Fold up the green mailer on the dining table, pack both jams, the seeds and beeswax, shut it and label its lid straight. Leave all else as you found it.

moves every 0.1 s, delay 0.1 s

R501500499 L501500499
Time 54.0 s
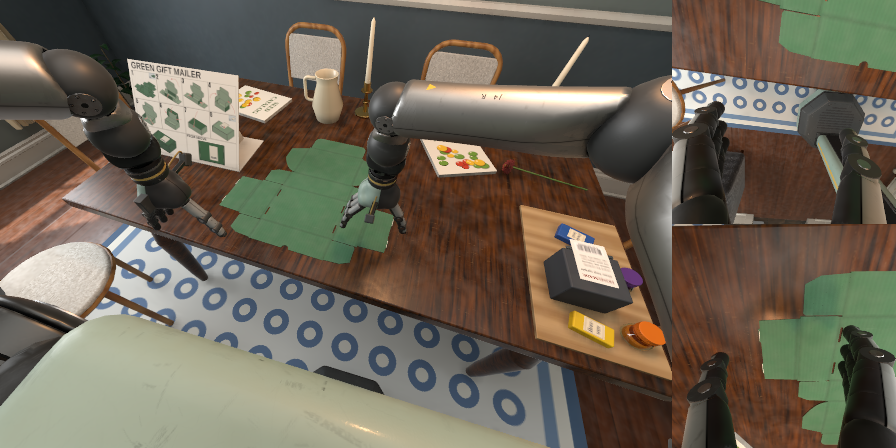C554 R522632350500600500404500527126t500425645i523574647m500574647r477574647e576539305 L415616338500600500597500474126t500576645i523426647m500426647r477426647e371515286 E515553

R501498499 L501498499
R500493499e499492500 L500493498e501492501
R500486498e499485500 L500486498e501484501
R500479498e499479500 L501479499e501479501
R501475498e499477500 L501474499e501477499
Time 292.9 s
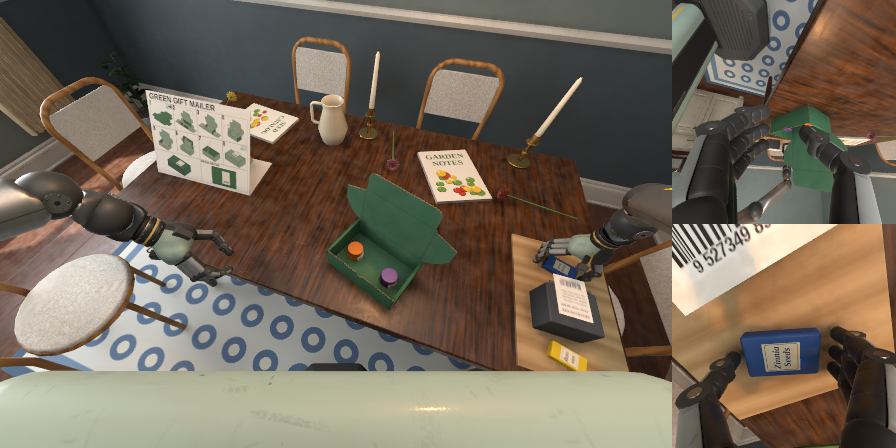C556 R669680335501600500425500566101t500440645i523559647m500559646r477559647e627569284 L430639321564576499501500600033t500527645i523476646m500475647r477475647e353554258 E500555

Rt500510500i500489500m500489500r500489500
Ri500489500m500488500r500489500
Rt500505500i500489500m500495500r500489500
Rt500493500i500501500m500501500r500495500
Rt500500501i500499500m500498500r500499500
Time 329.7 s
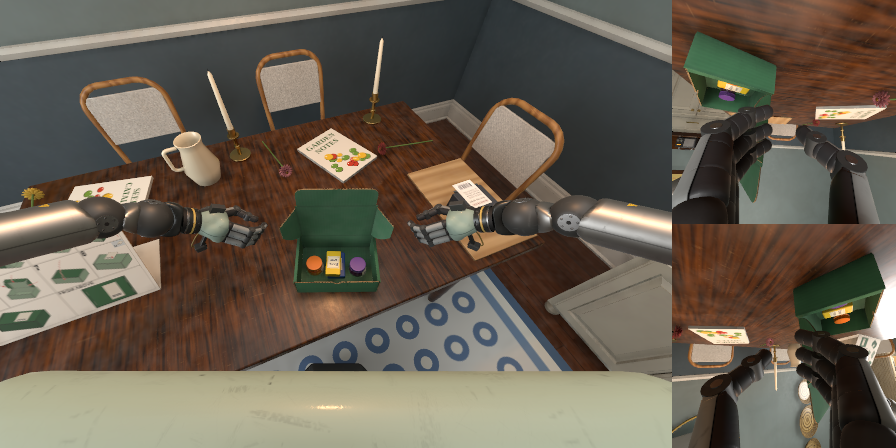C556 R554644352431563536454500411027t500477645i523521646m500521647r477521646e638560267 L441644352569562536454500589026t500523645i523479647m500479646r477479647e357560269 E500555

R498501519502486505500 L503501520503514496500
R498500511501492503500 L502501510502509498500
hold
hold
hold
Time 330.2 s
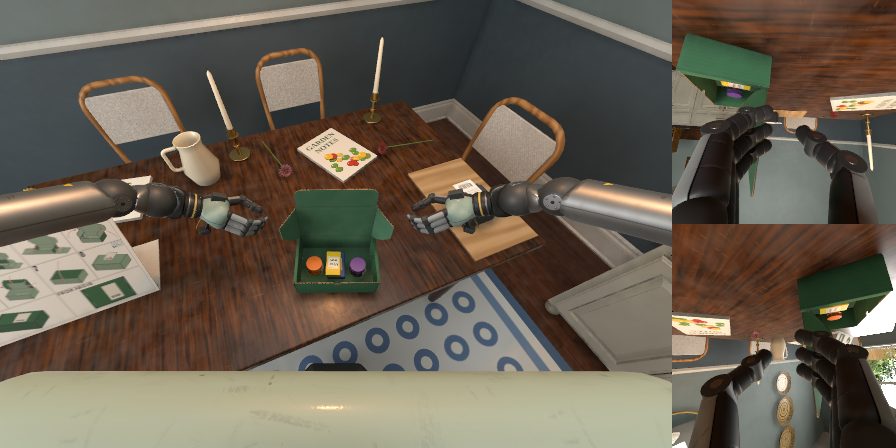C556 R553644358422558525469500405027t500477645i523521646m500521647r477521646e633560277 L442644358578558525470499595026t500523645i523479647m500479646r477479647e361560278 E500555

hold
hold
L501501501
R501501499 L501501500
L500501499
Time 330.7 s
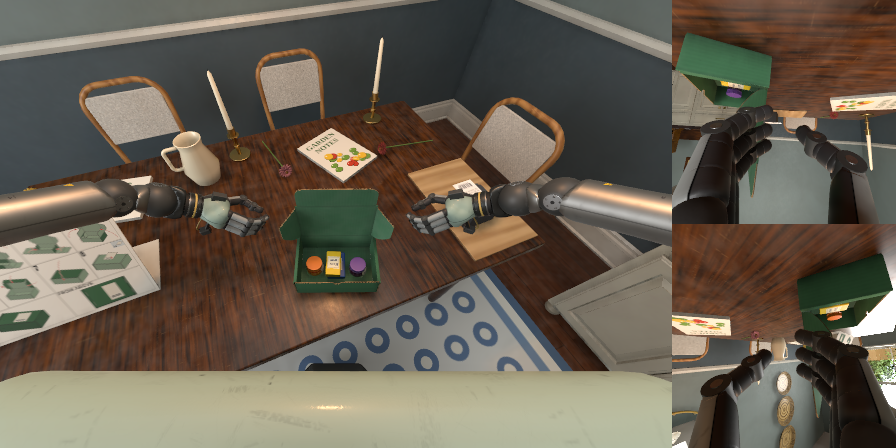C556 R553644358422558525469500405027t500477645i523521646m500521647r477521646e633560277 L442644358578558526469499595026t500523645i523479647m500479646r477479647e362560279 E500555

hold
hold
R484502488503503506500t500499500i500502501m500501500r500501501 L513501485501496494500t500501500i500499500m500499500r500499500
R468502478505505511500t500498500m500502500r500502501 L526501474503494488500i500498500m500498500
R465501484504501511500t500495500i500505500m500505500r500505500 L531500482504498487500t500505500i500495500m500495500r500495500
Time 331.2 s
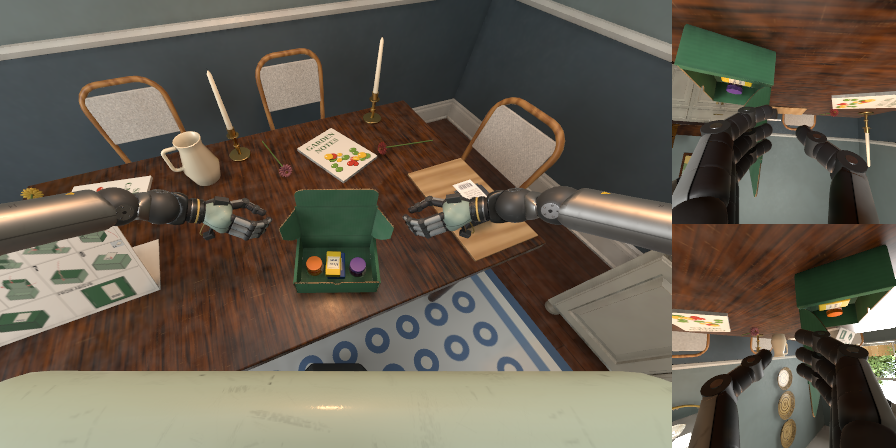C556 R549645354420553529466500406027t500477645i523522647m500521647r477522647e634562275 L446645354580553529466501594027t500523645i523478647m500479646r477478647e361561276 E500555

R468500498503495509500t500492500i500508500m500508500r500508500 L531499498503504490500t500508500i500492500m500492500r500492500
R474503503502492506500m500508500 L526502504501508495500t500508500m500492500r500492500
R480503500501491502500t500499500i500501500m500500499r500501500 L520502501501509498500t500501500i500500499m500500501r500499500
R483500496500491500500t500499500i500501500m500501500r500502500e490497518 L517500496501509499500t500502500i500499500m500499500r500498500
R485499495500492500500t500496500i500504500m500504500r500506500 L515499494500508500500t500504500i500496500m500497500r500494500
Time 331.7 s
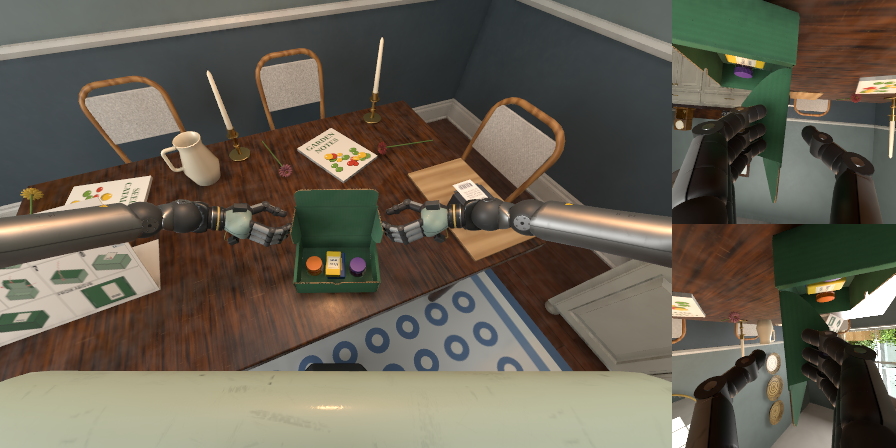C556 R534644353412542521477500403040t500470645i523528647m500528647r477527646e630568280 L460644352588541522476501597040t500530645i523472647m500472647r477473647e364567281 E500555

R485499496500492500500t500495500i500505500r500509500 L514499496500508500500t500505500i500494500m500495500r500490500
R485500498500491500500t500499500i500501500m500501500r500506501 L514500499500509500500t500501500i500499500m500499500r500493500
R486501500500492500500i500498500 L514501501500508501500t500499500
R486501500500492500500 L514501501500508501500e513497518
R486500500500494500500r500500501 L514501500500506500500r500500501e513498517
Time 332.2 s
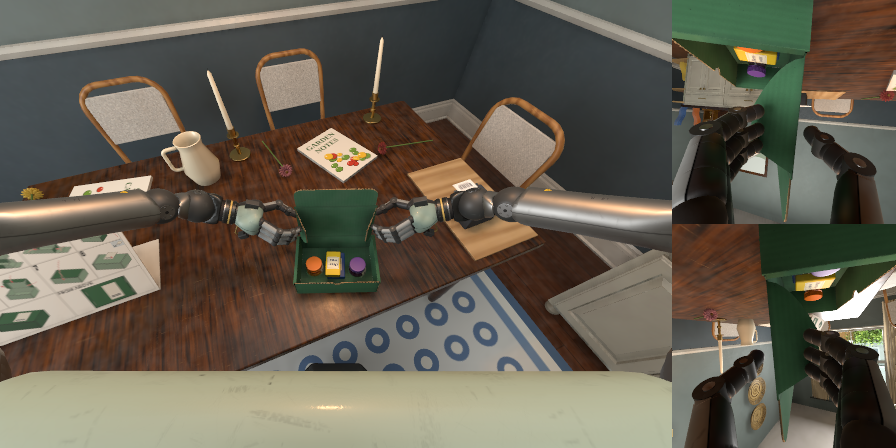C556 R527644352409542507492500400045t500468645i523530647m500530647r477532646e625567289 L467644352590542508491501600044t500532645i523470647m500470647r477468646e369567289 E500555

R485500500500495499500t500502500i500498500m500498500 L515500501501505500500t500498500i500502500m500502500r500500501
R485501500500496499500t500505500i500495500m500495500r500495500 L514500501501504500500t500495500i500505500m500506500
R487501501500497500500t500505500i500495500m500495500r500499500 L513500501500503500500t500499500i500505500
R489501502t500505500i500495500m500495500 L512500501i500505500m500506500r500499500
R490500502t500505500i500495500m500495500 L511500502t500499500i500502500m500501500r500501500
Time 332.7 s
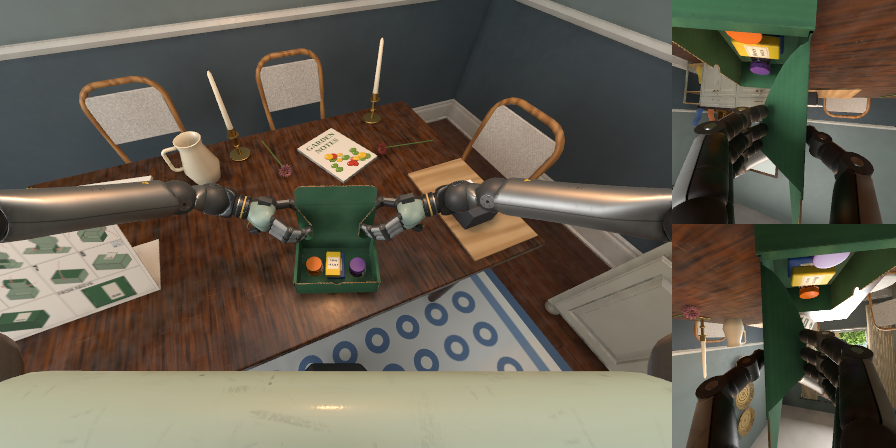C556 R519644353409542499501500400036t500472645i523525647m500526647r477530647e619567296 L475644353591541500500500600037t500530645i523474647m500475647r477467647e375567296 E500555

R491500502t500503499i500499499m500499499r500497499 L509501502t500494499i500502499m500502499r500503499
R493500502t500504498i500499499m500499499r500495499 L507501502r500504499
R494501501t500506498i500498499m500497499r500493499 L505500501t500493498i500502499m500503499
R495500501 L504500501t500495499i500502500m500503500r500503500
R497500501t500505499i500497500m500496500 L504500500t500495499i500502500m500504500r500503500
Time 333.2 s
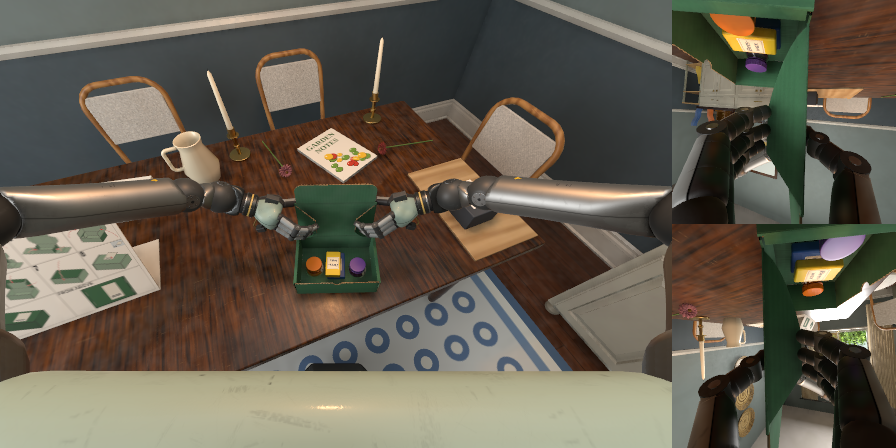C556 R515644354409542499501500400028t500477644i523522646m500523646r477527646e617568298 L478644354591542500500500600030t500525644i523477646m500477646r477470646e377568298 E500555

R497500500t500505499i500497500r500497500 L504500500t500495499i500503500m500504500r500503500
Rt500505499i500497500m500496500r500496500 Lt500494499i500503500m500505499r500503500
R498500499t500505499i500497499m500495499r500496499 L502501499t500494499i500504500m500505499r500504500
Rt500506499i500496499m500494499r500495499 L502500499t500493499m500506499r500504500
Rt500506498i500496499m500494498r500495499 L502500498t500493498i500504499m500507498r500504499
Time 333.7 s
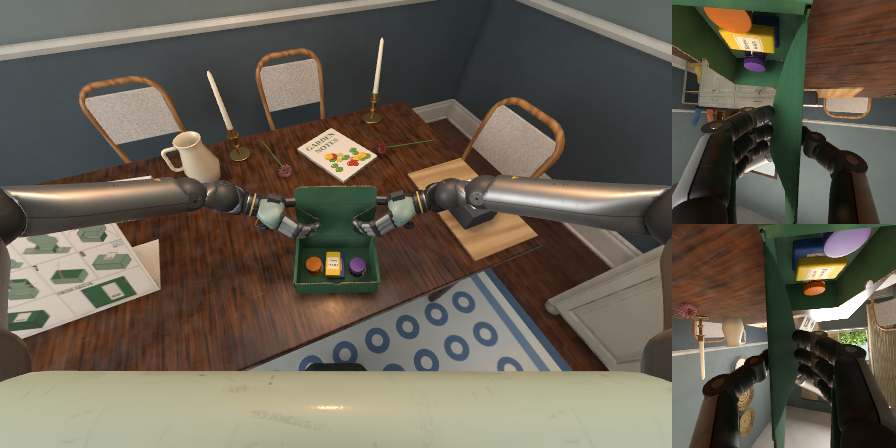C556 R514644355409542500500500400019t500482643i523518645m500519646r477523646e616569299 L480644354591542500500500600022t500520643i523481646m500480646r477475646e378569299 E500555

Rt500506499i500496500m500494499 Lt500493498i500504499m500507498r500504499
Ri500497500m500494499r500496500 Lt500492498i500505499m500508498r500505499
R500501499i500497500m500494499r500496500 Lt500495499i500503500m500506499r500502500
Rt500503500i500497500r500496500 Lt500500501i500500501m500504500r500500501
Rt500504499m500494498r500496499 Lt500500501i500500501r500500501
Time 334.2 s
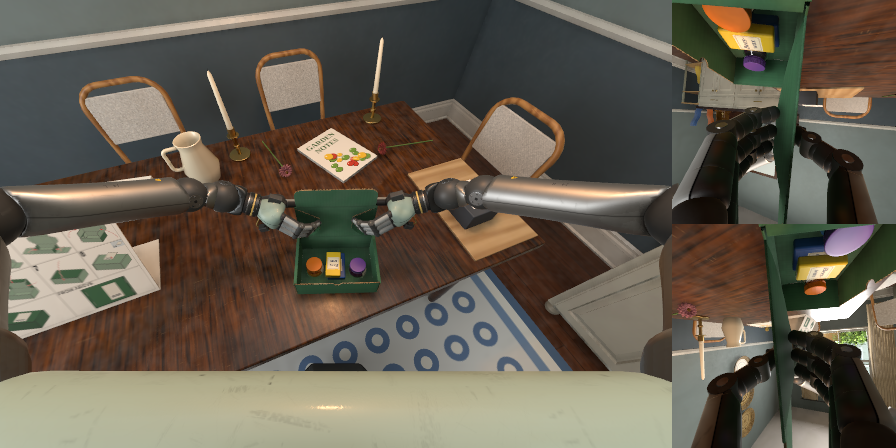C556 R514644355409542500500500400010t500487642i523513645m500515645r477518646e616569299 L480644354591542500499500600012t500515643i523486645m500485645r477480645e378569299 E500555

R500500499t500499501i500499500m500497499r500499500 Lm500504499
R500499498t500500501r500499500 L500500499t500498500i500501500
L500499498t500497500r500501500
Li500501500m500504499r500501500
R500500498t500502500i500499500r500499500 Lr500502500
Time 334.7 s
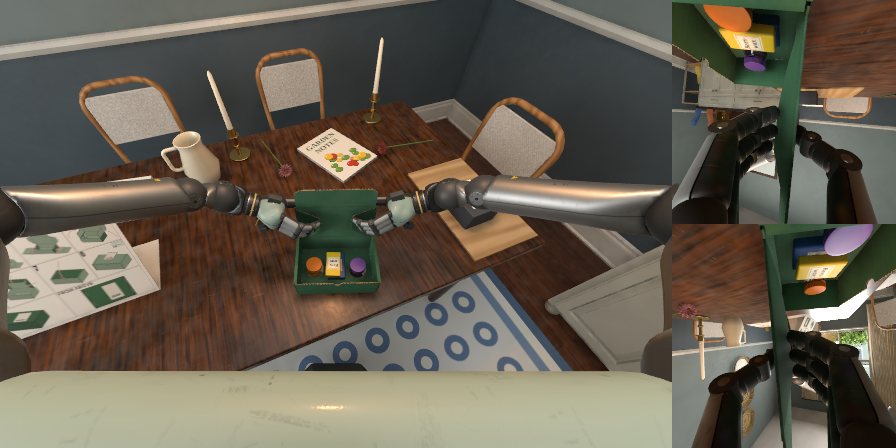C556 R514644354409542500500500400009t500487643i523512645m500513645r477516646e616569298 L480644354591542500499500600013t500516644i523486646m500486646r477480646e378568299 E500555

Rm500497500 Lt500496499i500502500m500504499
Lm500505499
Rt500503499i500498500m500496499r500498499 Lt500496499r500501500
Rt500502499i500499500m500497499r500499500 Lr500501500
Ri500499500m500497499r500498500 Lt500496499i500501500m500505499
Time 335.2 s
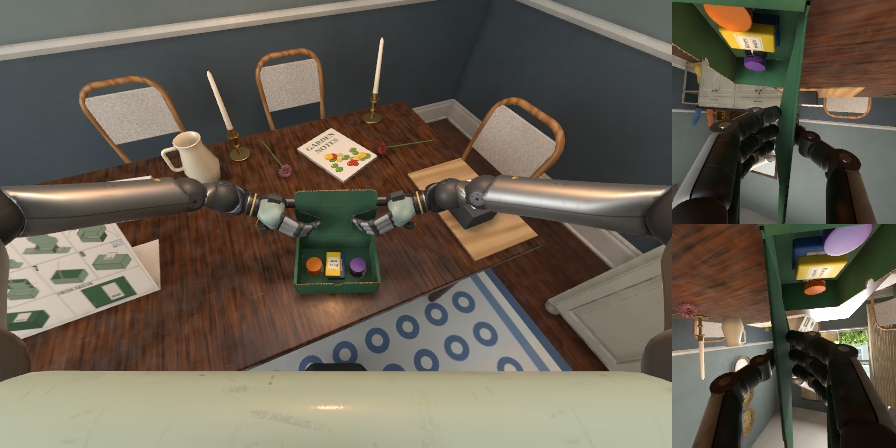C556 R514644354409542500500500400007t500488644i523511645m500513646r477516645e616568298 L480643354591542500499500600010t500515644i523488646m500487646r477482646e378568299 E500555

Rt500503499i500498500m500496499 Lr500501500
Rt500504499m500495499r500497500 Li500501500
Rt500506498i500497499m500495498r500497499 Lt500495499i500502500r500502500
Li500502499m500505498
Rt500506498i500496499m500494498r500496499 Lt500494498i500502499r500502499
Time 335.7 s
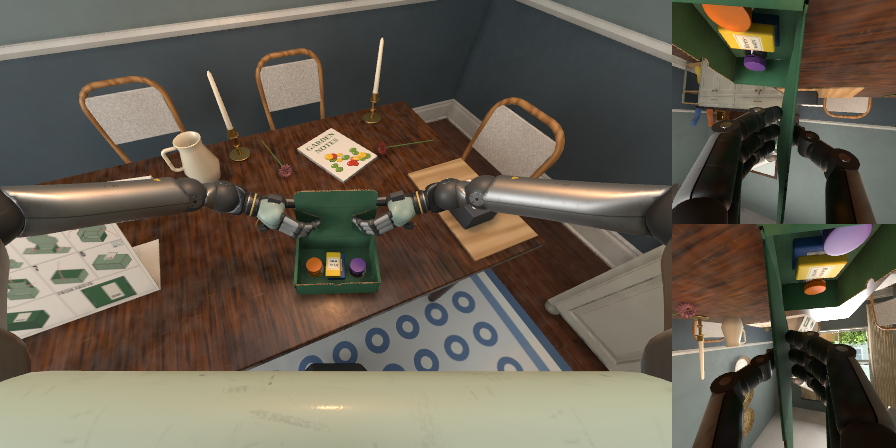C556 R514644354409542500500500400006t500488644i523510646m500512646r477515646e616568298 L480644354591542500499500600007t500514644i523490646m500488646r477483646e378568299 E500555

Lt500493497i500503499m500506498r500502499
R501500500t500503499i500498499m500497499r500498499 L500500499t500497499i500501500m500503499r500501500
R502500502t500500499i500501500m500500499r500501500 L498500501t500501500i500500501m500499500r500499500
R503501503t500499500m500501500 L497500502i500499500r500498501
R504501503i500501500m500501500r500501500 L497500502t500501500i500499500m500499500r500497501
R504501502t500499500i500501500m500501500r500501500 L496501502t500501500i500499500m500499500
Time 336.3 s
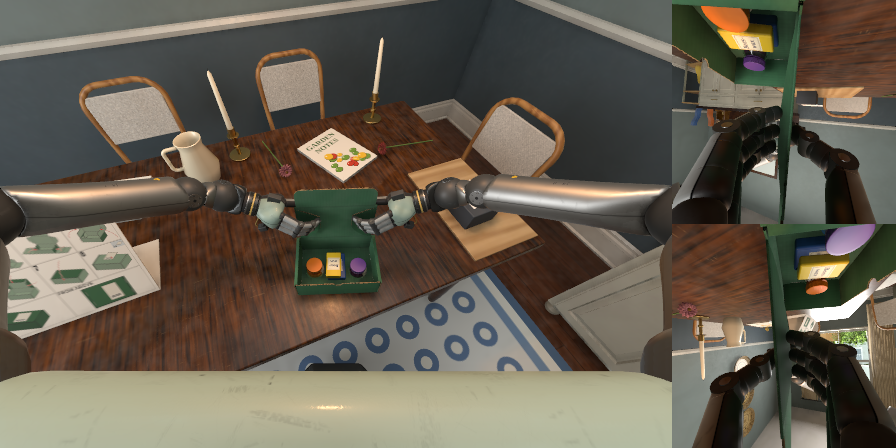C556 R515644355409542500501500400008t500487644i523511646m500513646r477515646e616569299 L479643355591542500500500600009t500515644i523489646m500487646r477484645e378568299 E500555

R504501502t500499500m500501500r500502500 L495501502t500501500i500499500m500499500r500497500
R505501501t500494500i500505500m500505500r500505500 L495501501t500505500i500495500m500495500r500495500
R506501499t500488500i500511500m500510500r500509500 L494501500t500510500i500488499m500489499r500491500
R508501496500501500500t500483500i500517499m500515500r500512500 L493501497500499500500t500515500i500483499m500484499r500488501
R509501493500502500500t500480500i500515500m500515500r500515500 L490500493500498500500t500518499i500484499m500482498r500487500
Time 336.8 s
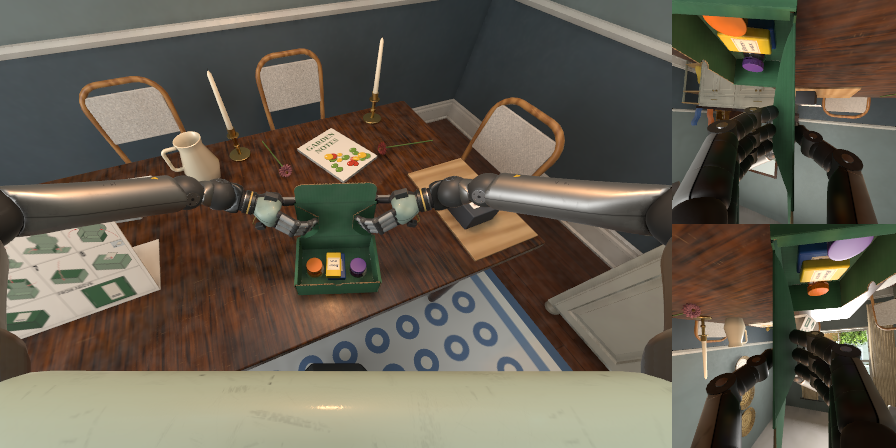C556 R517644356409542500500500400019t500482644i523517646m500519646r477521646e616568298 L477644356591542500500500600020t500520645i523483646m500481647r477479646e378568299 E500555

R511501491t500487500i500512500r500516500 L488500491500498500500t500512500i500488500m500488500r500486500
R512500491501502500500t500493501i500506501r500514500 L488500491500498500500i500494501m500495501r500488500
R514500493500504500500t500498500m500502500r500510499 L486501493500497500500t500502501i500498501r500491500
R516500496500505500500r500502500 L484501495500495500500r500496500
R517500498500506500500r500496500 L483501497500493500500m500501500r500501500
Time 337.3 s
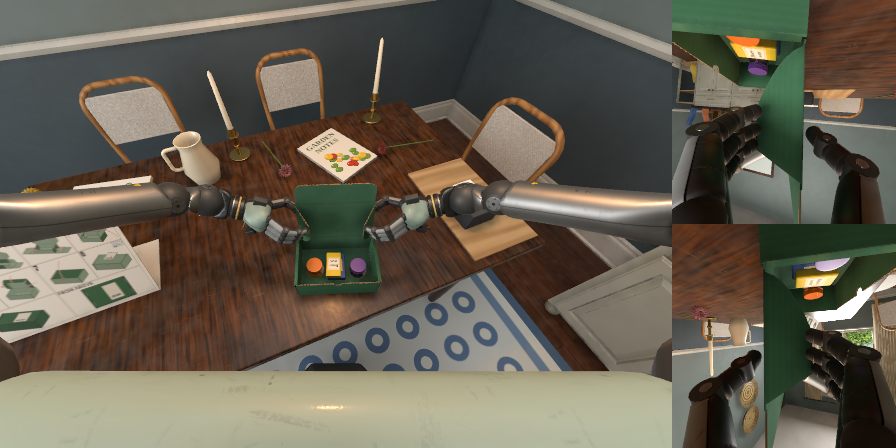C556 R524644353409542504496500400051t500465645i523533647m500533646r477541646e622568292 L470643352591542504495500600051t500535645i523467647m500466647r477461647e372567293 E500555

R518500498500508500500 L482500498500492500500r500504500
R521496500500507500500t500498501i500503500m500503501r500498501 L480496498500493500500t500504500i500495500m500496500r500499500
R524489501500505500500t500498500m500503500 L478489497500496500500t500507500i500492500m500493500r500495500
R526481503r500499500 L477481496500498500500m500493500
R527476503i500501500r500499500 L477476495r500497500e488483483
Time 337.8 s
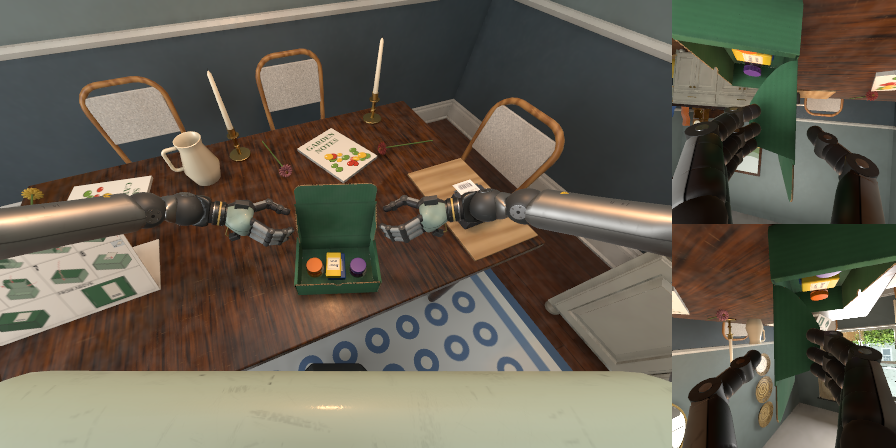C556 R535642353411542515484500401053t500464645i523535647m500535647r477539647e629566283 L460641352590542515483501599056t500537645i523464647m500464647r477459647e365566283 E500555

R523477502500500499500t500499500r500498500 L481477495r500501500
R516482502500499497500r500497500 L488482497r500502500
R511487502500499494500 L493486498r500503500
R508489502499499490500 L496486498
R506488502499498487500e498477507 L498486498
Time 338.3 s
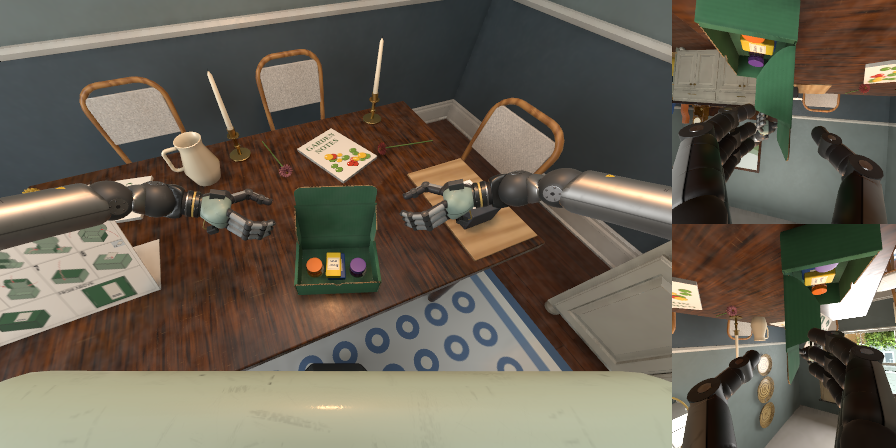C556 R546631355413546515484501401055t500463645i523536647m500536646r477536647e633559278 L451630350590542516482501598064t500542645i523459647m500460647r477458647e360559275 E500555

R504488501499497484500e493474511 L501485498
R502489501498497481500e493477514 L503485498
R501490500498498481500e490478515 L504486499
R500491501499498481500 L505488499
R500493501499497482500 L505489499
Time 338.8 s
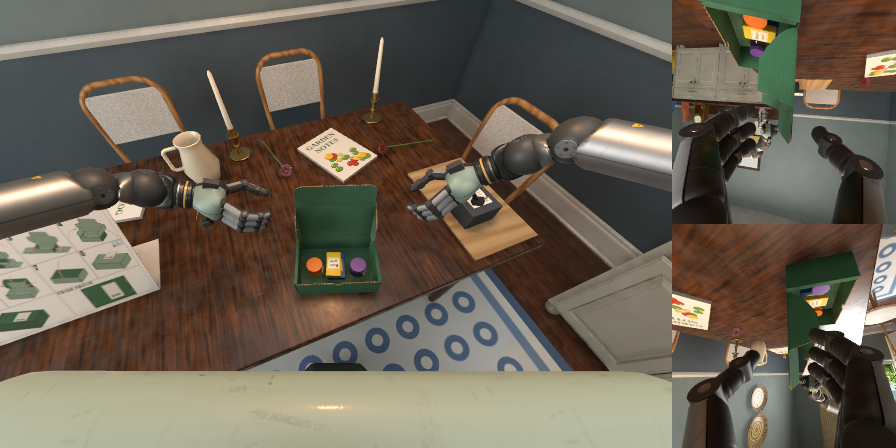C556 R548625356430571510488502401056t500463645i523536647m500536646r477536647e631547282 L452621349590541516482501598064t500542645i523459647m500460647r477459647e358557272 E500555

R499494500498497484500 L505490499
R499494500498498485500 L505490499
R500494501499498484500 L505490499
R500494500499498484500 L505490499
R499494500499498484500 L505490499
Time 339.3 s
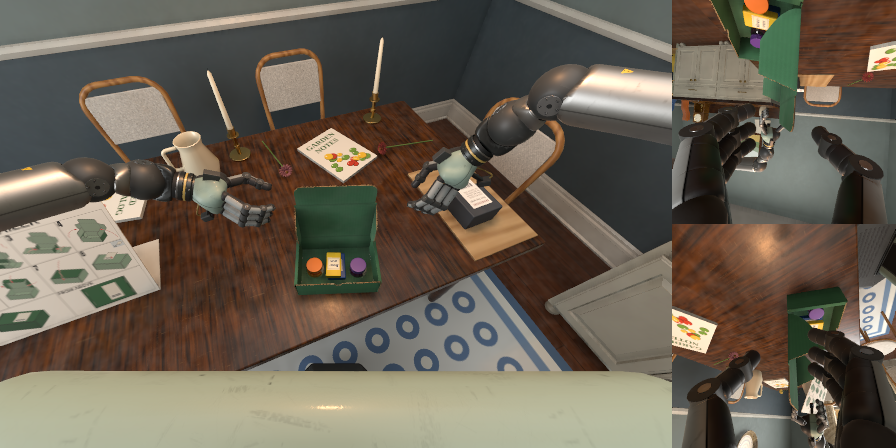C556 R549621357455589505494503400056t500463645i523536647m500536646r477536647e622536292 L455615350590541516482501598064t500542645i523459647m500460647r477459647e358555272 E500555

R499494500499498484500 L505490499
R500494500499498484500 L504490499
R500494500498498485500e468478518 L504490499
R499494500498498484500 L505490499501500501500
R499494501499498484500 L505490499
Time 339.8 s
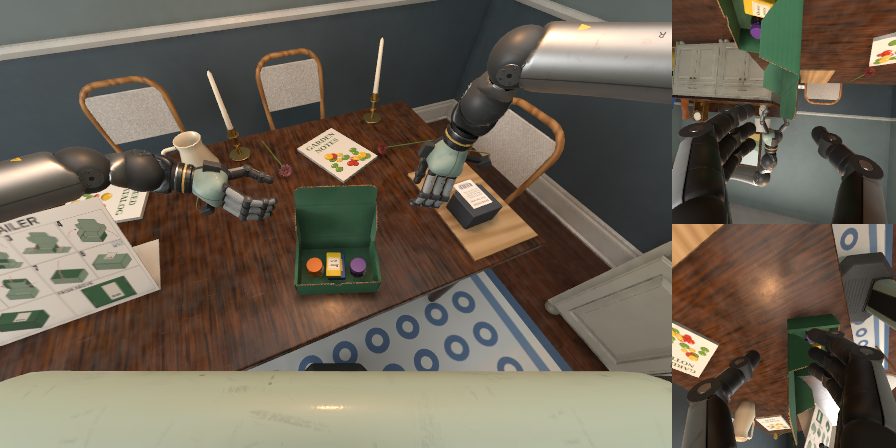C556 R549618357483599502498501400056t500463645i523536647m500536646r477536647e608525301 L457609350590541516482501598064t500542645i523459647m500460647r477459647e358554272 E500555

R499496500500498488500 L507491499500500504500
L511496500500501512500e507486515
R502501499500500499500 L515498500501501517500e511480521
R503501499 L516499500502501519500
L514500501501501519500
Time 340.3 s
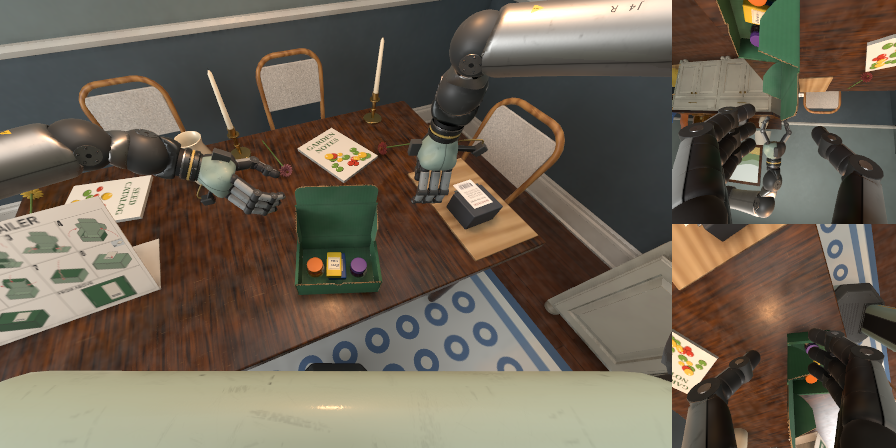C556 R550616358500600501501501400056t500463645i523536647m500536646r477536647e598519306 L462606350582554515483497599064t500542645i523459647m500460647r477459647e361548276 E500555

L513499501501501519500
L513499501501501520500
L514499500501501520500
L515499500502501519500
L515499501502501519500
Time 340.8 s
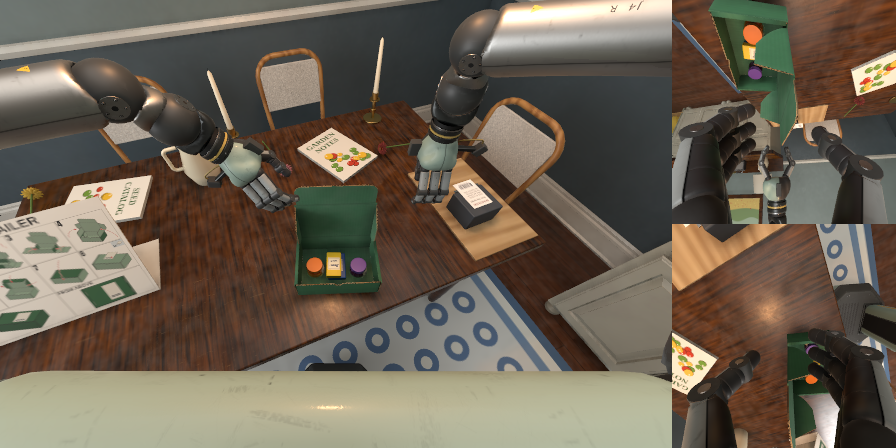C556 R550616358500600501501501400056t500463645i523536647m500536646r477536647e598519306 L469606351558580515488490599064t500542645i523459647m500460647r477459647e371536291 E500555

L515499501501501519500e543469530
L515500501501500519500e546468527
L515500500501501519500
L515500500501501519500
L515500500501501519500
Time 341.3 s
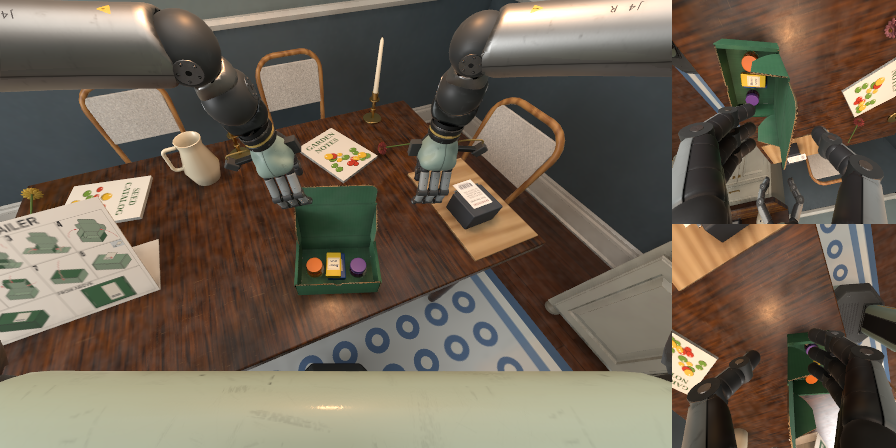C556 R550616358500600501501501400056t500463645i523536647m500536646r477536647e598519306 L476606352527595516494485599064t500542645i523459647m500460647r477459647e394521306 E500555

L514500500501501519500
L511500500501500514500
L505501499501500506500
hold
L497501499500500500500
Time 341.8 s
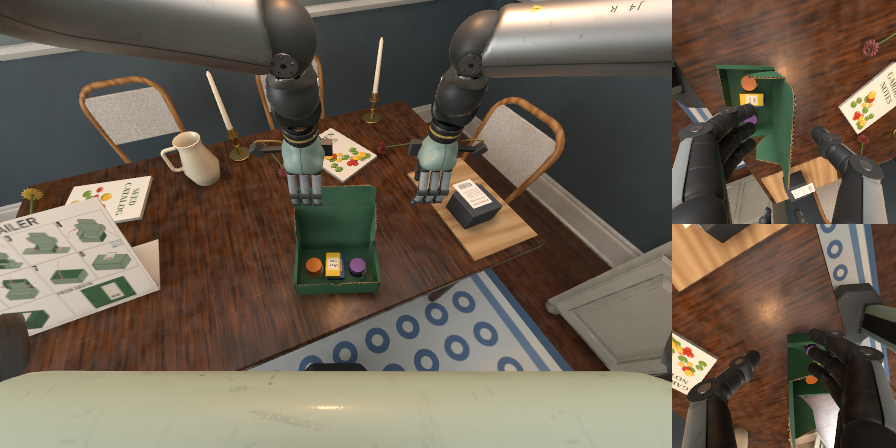C556 R549616358500600501501501400056t500463645i523536647m500536646r477536647e597519306 L482606352501599517499483599064t500542645i523459647m500460647r477459647e417513312 E500555

hold
hold
hold
hold
R500501498
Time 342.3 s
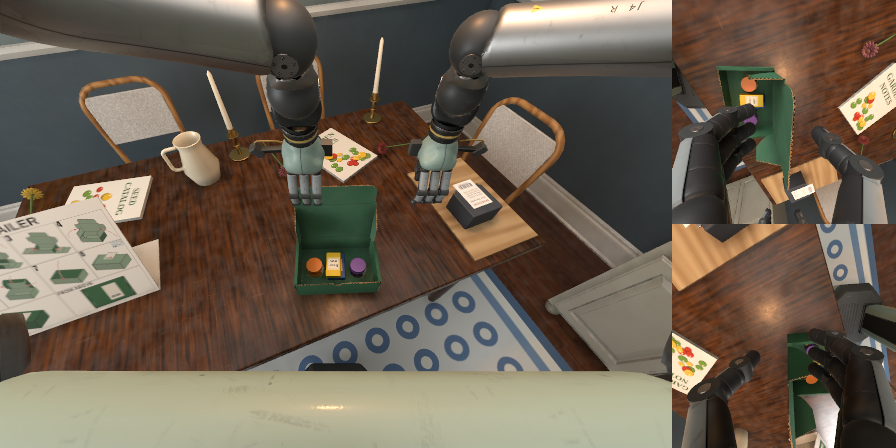C556 R549616358500600501501501400056t500463645i523536647m500536646r477536647e597519306 L482606353500599517499483599064t500542645i523459647m500460647r477459647e418513312 E500555

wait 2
R499501499
hold
L500503499t500498500i500502500m500502500r500502500
L500514502t500495500i500505500m500505500r500505500
L500526505500499500500i500509500r500509500
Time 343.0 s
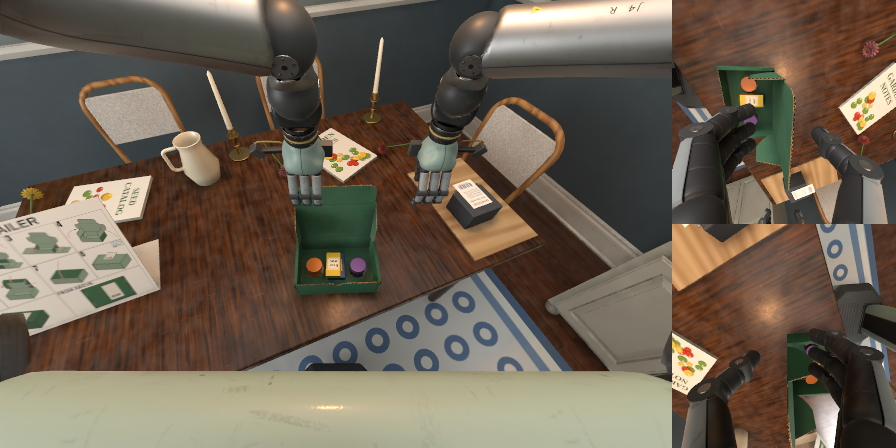C556 R549616358500600501501501400056t500463645i523536647m500536646r477536647e598519306 L482607353501599517499483599063t500541645i523460647m500460647r477460647e418513313 E500555

R500501499 L499531507501498500500t500495500i500505500m500505500r500505500
L499530507501498501500t500495500i500505500m500505500r500505500
L499518503t500495500i500504500m500505500r500504500
Lt500498499i500501500m500501500r500501500
Lt500493498i500504499m500503499r500504499
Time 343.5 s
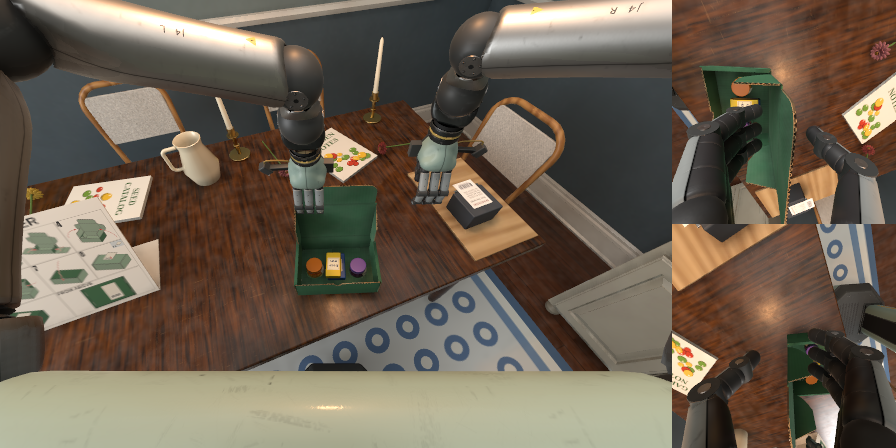C556 R549616357500600500501500400056t500463645i523536647m500536646r477536647e598519306 L482620356499598517497483598050t500535645i523468647m500467647r477467647e420521317 E500555

Lt500499500i500501500m500501500r500501500
L500501499t500495499i500503499m500503499r500503499
Lt500499500i500502500m500502500r500502500
Lt500496500i500505500m500504500r500505500
Lt500496501m500504501
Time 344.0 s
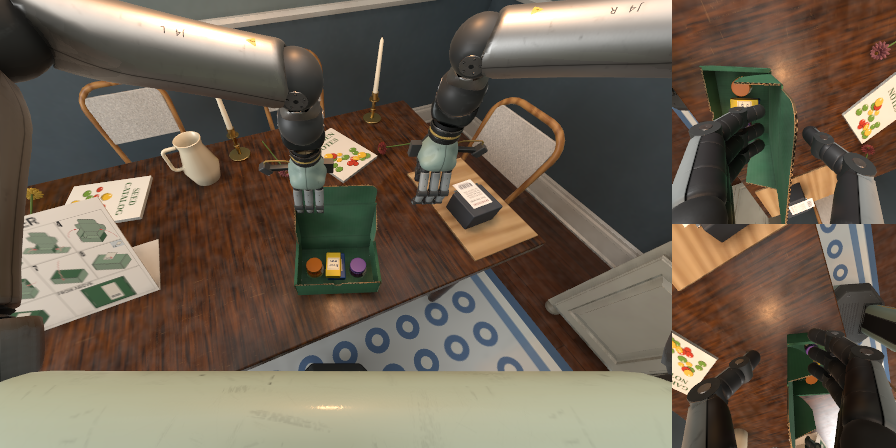C556 R550616357500600501501501400056t500463645i523536647m500536646r477536647e598519306 L482620356499598517497483598043t500531644i523471646m500470646r477470646e420521317 E500555

Li500504500m500504500r500504500
Lt500496500i500504500m500505500r500504500
Lt500495500i500504500m500505500r500504500
Lt500495500i500504500m500505500r500504500
Lt500495500i500504500m500505500r500504500
